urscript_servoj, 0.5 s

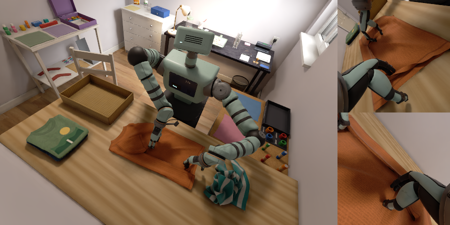R joints 135 21 -121 107 88 -59 139, 473 43 14, 0 0 -100, 100 0 0, 35, tips 13 16 104, 18 63 106, 4 63 105. L joints 54 69 -32 102 128 -105 -9, 481 287 24, -4 27 -96, -14 95 27, 62, tips 12 -2 104, 18 -76 105, 3 -77 105. Torso joints 204. Base. Camera 873 245 794, -62 -24 -75, -49 86 12
servoj([2.3624, 0.3720, -2.1116, 1.8738, 1.5317, -1.0268, 2.4184]) # right
rq_move(144) # right
set_thumb([0.013, 0.016, 0.104]) # right
set_index([0.018, 0.063, 0.106]) # right
set_middle([0.004, 0.063, 0.105]) # right
servoj([0.9409, 1.2047, -0.5552, 1.7729, 2.2334, -1.8294, -0.1615]) # left
rq_move(60) # left
set_thumb([0.012, -0.002, 0.104]) # left
set_index([0.018, -0.076, 0.105]) # left
set_middle([0.003, -0.077, 0.105]) # left
set_torso([0.204])
set_base([0.000, 0.000, 0.0000])

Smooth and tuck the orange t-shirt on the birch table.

servoj([2.3605, 0.3724, -2.1135, 1.8751, 1.5288, -1.0263, 2.4197]) # right
rq_move(140) # right
set_thumb([0.014, 0.015, 0.104]) # right
set_index([0.018, 0.063, 0.105]) # right
set_middle([0.003, 0.064, 0.105]) # right
servoj([0.8582, 1.3120, -0.4882, 1.7240, 2.3120, -1.8397, -0.2999]) # left
rq_move(71) # left
set_thumb([0.013, -0.004, 0.104]) # left
set_index([0.018, -0.075, 0.105]) # left
set_middle([0.003, -0.074, 0.105]) # left
set_base([0.000, 0.000, 0.0001])
